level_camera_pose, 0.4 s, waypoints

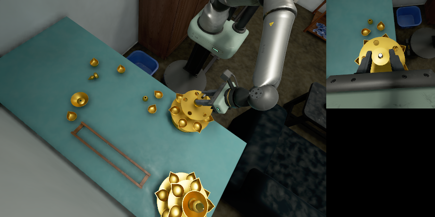R 237 568 295, -47 81 35, 59 -1 81, 37. Camera 808, 13 91 39, 99 -15 0
R559642324453581535559499581037

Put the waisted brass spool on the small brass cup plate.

R559646324453581535559499581027
